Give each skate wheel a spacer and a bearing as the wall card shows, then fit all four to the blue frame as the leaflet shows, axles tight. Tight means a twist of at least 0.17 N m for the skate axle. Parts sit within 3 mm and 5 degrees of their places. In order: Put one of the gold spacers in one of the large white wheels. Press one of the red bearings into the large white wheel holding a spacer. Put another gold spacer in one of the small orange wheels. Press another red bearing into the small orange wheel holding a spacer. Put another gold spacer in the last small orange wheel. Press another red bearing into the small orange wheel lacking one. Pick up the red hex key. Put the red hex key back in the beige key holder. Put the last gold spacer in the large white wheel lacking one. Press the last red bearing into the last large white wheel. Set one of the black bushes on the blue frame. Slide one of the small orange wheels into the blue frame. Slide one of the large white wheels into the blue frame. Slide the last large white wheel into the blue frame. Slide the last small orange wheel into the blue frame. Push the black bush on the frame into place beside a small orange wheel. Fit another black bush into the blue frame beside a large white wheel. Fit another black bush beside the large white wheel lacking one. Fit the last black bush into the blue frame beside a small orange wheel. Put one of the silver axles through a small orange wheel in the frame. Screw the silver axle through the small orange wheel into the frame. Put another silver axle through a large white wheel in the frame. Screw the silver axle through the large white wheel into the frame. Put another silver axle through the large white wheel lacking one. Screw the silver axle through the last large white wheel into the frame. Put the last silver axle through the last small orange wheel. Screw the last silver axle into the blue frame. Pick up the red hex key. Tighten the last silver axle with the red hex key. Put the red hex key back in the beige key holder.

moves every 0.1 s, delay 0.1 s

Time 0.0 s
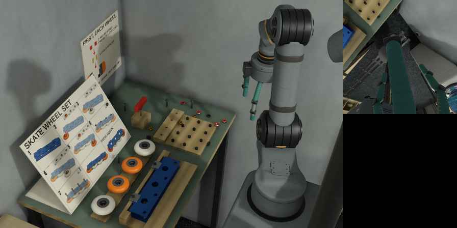C542 R581759554500600501543499590128e580653504

hold
R496497498
R489492495
R477492490
R466495485
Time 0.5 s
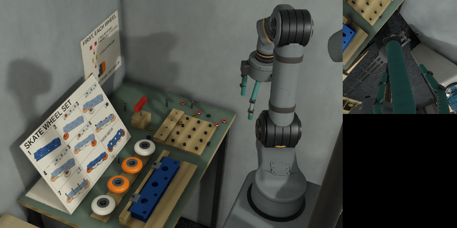C542 R577757552500600501543499590128e579653502

R458498482
R455500480
R455501480
R455500480
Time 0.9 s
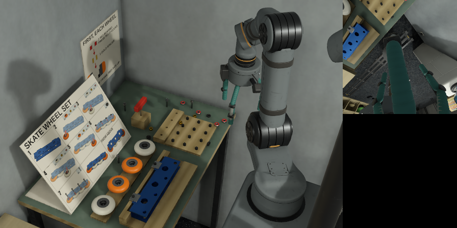C542 R559757544500600501543499590128e572651496

R455500480
R455500480
R455501480
R455501480
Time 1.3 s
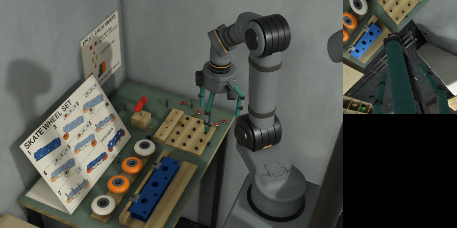C542 R540757535500600501544499590128e563651491

R456501481
R458501482
R465503485
R474507489
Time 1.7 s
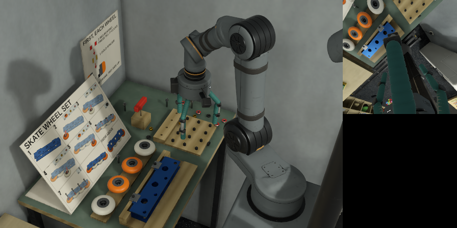C542 R521757527500600501544499590128e553651489

R485507494
hold
hold
R501500500
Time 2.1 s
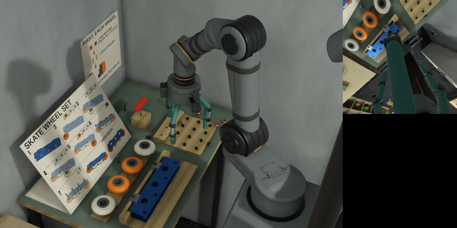C542 R515759525500600500543500590128e548652489

R500500499500500500500
B500499500
R500500500 B500493500
B500482500
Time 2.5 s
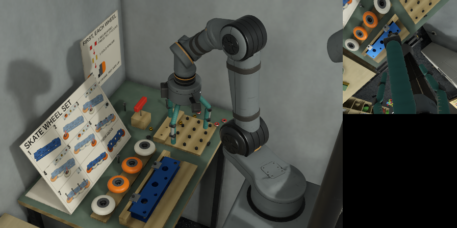C542 R515759525500600501543499590128e548652489

B500470500
B501459500
B501450500
B500443500
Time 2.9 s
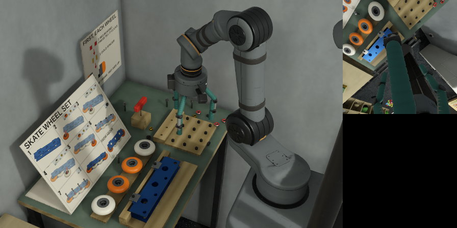C542 R522759538500600501543499590128e553652499

B501438500
B501435500
B501435500
B501437500
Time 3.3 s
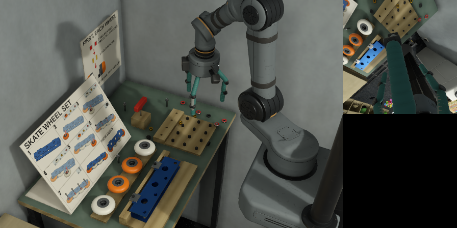C542 R533759563500600501543500590128e564652523

B500442500
B501448500
B501457500
B500467500
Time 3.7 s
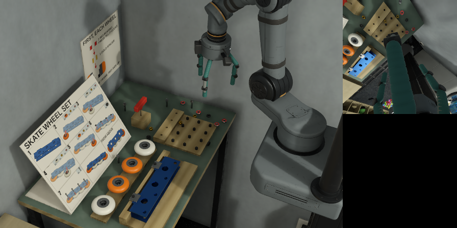C542 R544759585500600500543500590128e575652547

B500480500
hold
hold
hold
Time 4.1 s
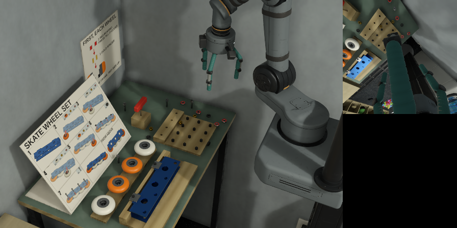C542 R547759592500600500543500590128e579652556

hold
hold
hold
hold
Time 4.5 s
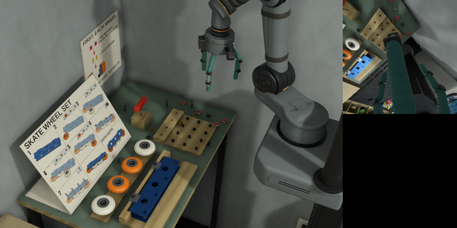C542 R546759592500600500543500590128e579652555

hold
R493507501500497500460
R485515503500494500460
R475523504500492500460
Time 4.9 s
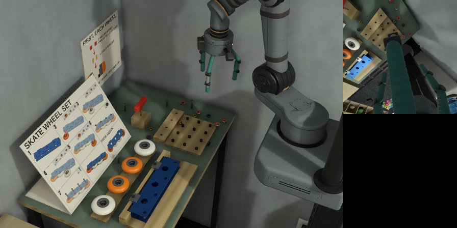C542 R545761592500600500541500591127e578652556

R468529505500492500460
R465532505500492500460
R464534505501492501460
R464534506501492501460
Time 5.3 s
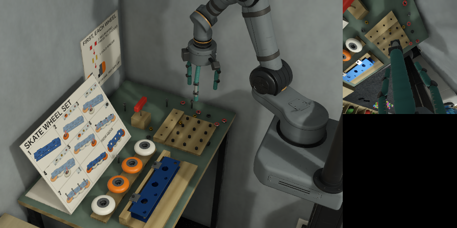C542 R531774594501600500529500596095e563657566

R463533506501492501460
R463534506501492501460
R463534506500492502460
R463534506500492502460
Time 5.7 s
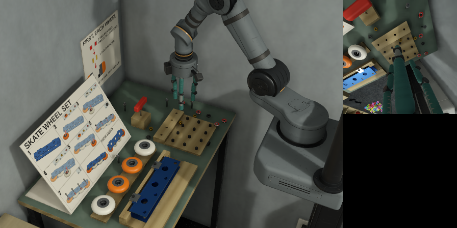C542 R515789596501600500518500598059e546668573

R463534506501492501462
R463534506501493501500
R464534505501493501500
R470533505501492502500
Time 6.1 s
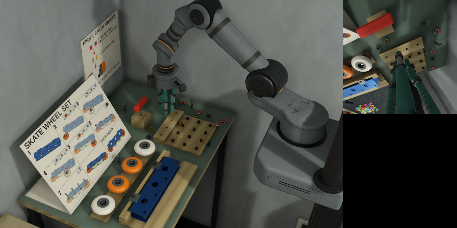C542 R501802598501600499508500600027e531683577

R476530504501492502500
R485523504501492501500
R492517502500492501500
R496509501
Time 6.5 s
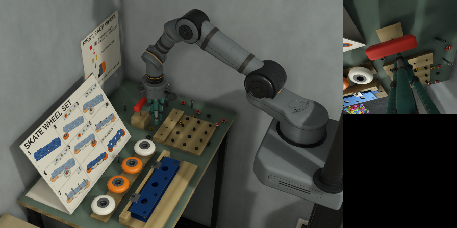C542 R491816600501600500495500600016e523697578

hold
R500499501501500501500
hold
R500500500
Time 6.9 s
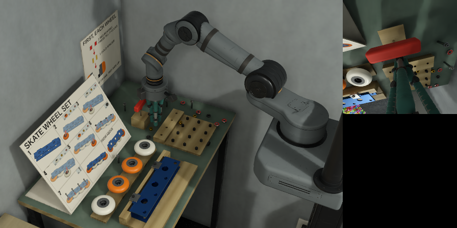C542 R490818600500600500493500600016e522699579

R500502500
R500506500
R499511499
R499512499
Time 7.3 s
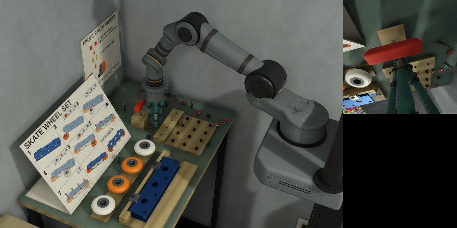C542 R490819600500600500493500600016e522700579

R499511499
R500508499
R500506500
R500504500
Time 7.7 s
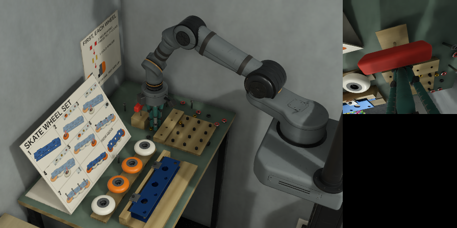C542 R490824600500600500493500600016e521703579

hold
R499500497
R499500494
R498500491
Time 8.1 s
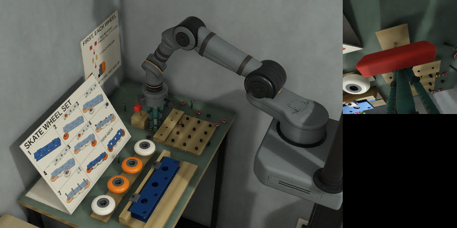C542 R490824599500600500493500600016e521704579

R498500490
R498500491
R499500493
R500499497
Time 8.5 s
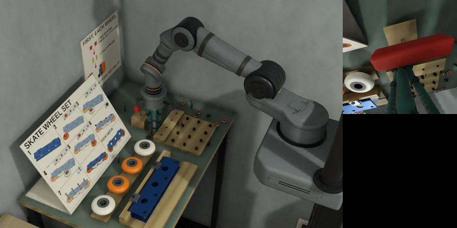C542 R489824595500600500493500600016e519703577

R500497500
R501494501
R501492501500499500509
R500491500500493500500
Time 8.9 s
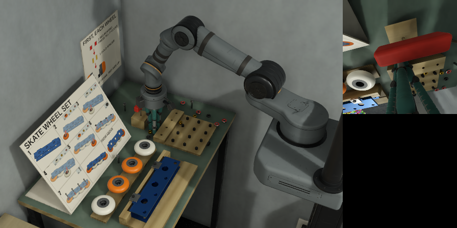C542 R489823595500600500493500600016e519702576

R499491499499486500500
R496489498500483500500
R493488497500482500500
R491495495500482499500
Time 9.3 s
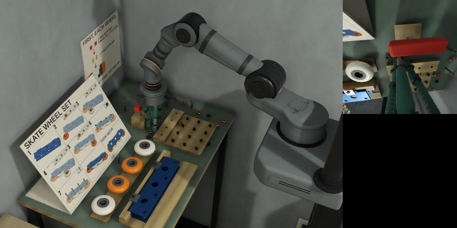C542 R488818594499600500472499596025e520699576

R490503495500483500500
R493507496500483500500
R497507499500484500500
R499504500500490500500
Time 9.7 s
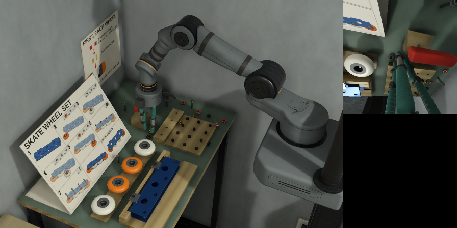C542 R485819592500600500448500586025e519700574

hold
hold
R501504500
R501508500
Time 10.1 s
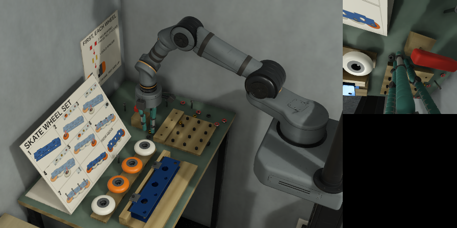C542 R485820592500600500443500582025e518701574

R501508500
R500506500
R500504500
R500502500
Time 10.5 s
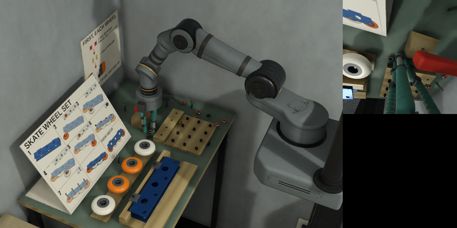C542 R485823592500600500444500583025e518703574

hold
R500500500500500500475
hold
hold
hold
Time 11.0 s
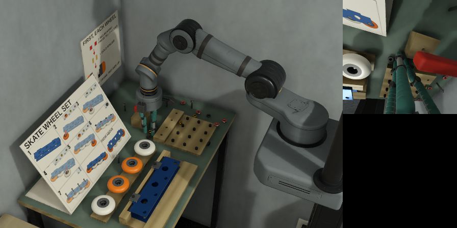C542 R485823592500600500444500583021e518704574

hold
hold
hold
hold
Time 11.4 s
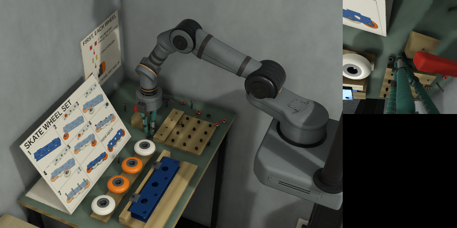C542 R485823592500600500444500583014e518704574

R500499500500501500500
R500492499500506500500
R500484496500512500500
R499477488500516500500
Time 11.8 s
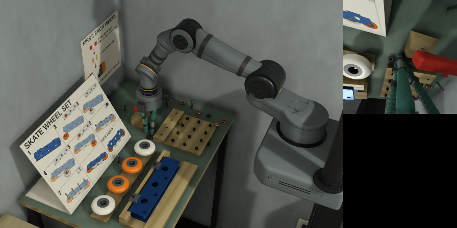C542 R485822592500600500447500585014e518703574

R497475479500518500500
R496477470500518500500
R495481464499518499500
R494485461499518499500
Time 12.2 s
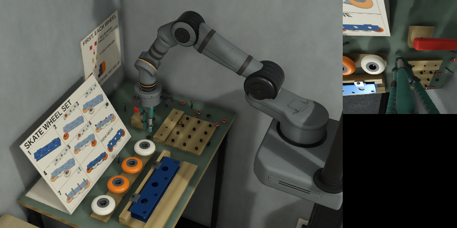C542 R484812584499600501470499595014e518692568

R494489461500518499500
R495494466500518500500
R497499472500519500500
R498505482500518500500
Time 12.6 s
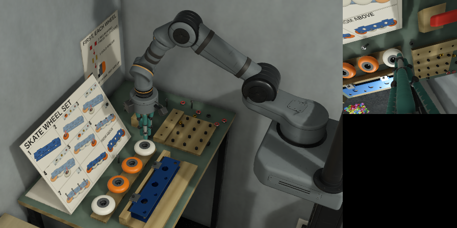C542 R482807567500600501497499600014e516686556

R499509491499515500500
R499507497499508500500
hold
R500500500
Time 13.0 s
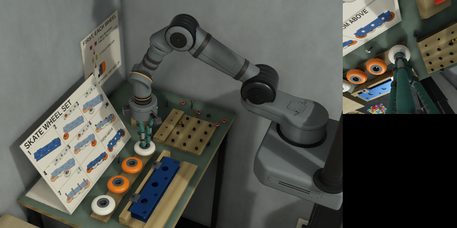C542 R481810562500600500518500598014e514688553

hold
hold
R500501500
R500502499500501500500
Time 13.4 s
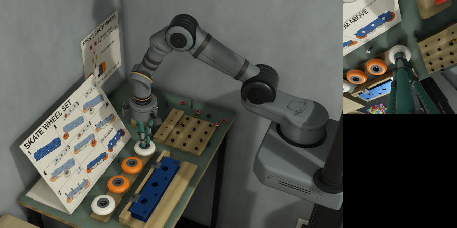C542 R481810562500600500518500598014e514688553

R500502499
R500502500
R500503500
R500504500
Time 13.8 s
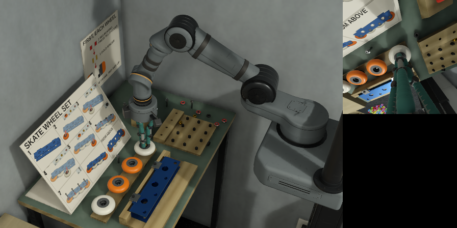C542 R481811562500600500519500598014e513688553

R500503500
R500503500
hold
hold
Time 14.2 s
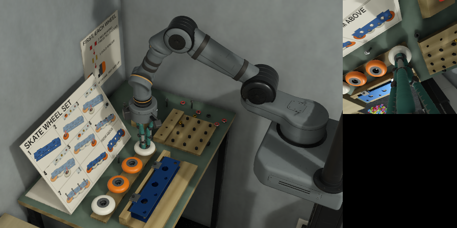C542 R481812562500600500519500598014e513689553

hold
R500500500500500500510
R500500500500500500508
hold
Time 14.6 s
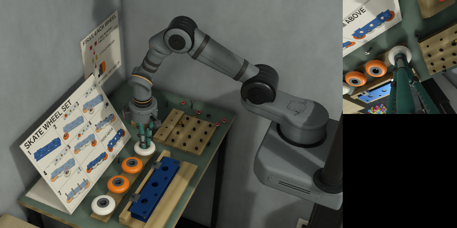C542 R481812562500600500519500598017e513689553

hold
R501498501500500500511
R503491503500505500500
R506485507500510500500
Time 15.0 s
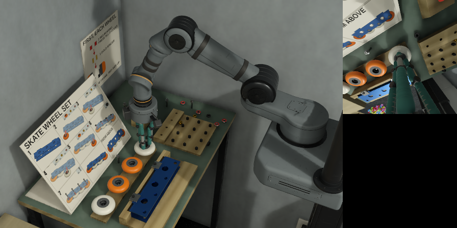C542 R481811562500600500520500598024e513689553

R515484517500513500500
R524488527500514500500
R530495534500514500500
R532502536500514499500
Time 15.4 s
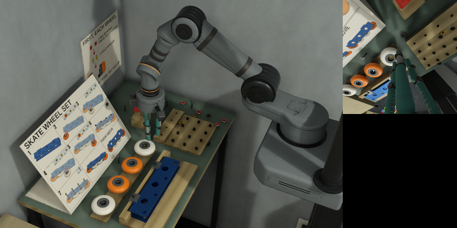C542 R489805571499600500538500592033e519683557

R532506536500514499500
R531507536500514500500
R531507536500514500500
R533507536500514499500
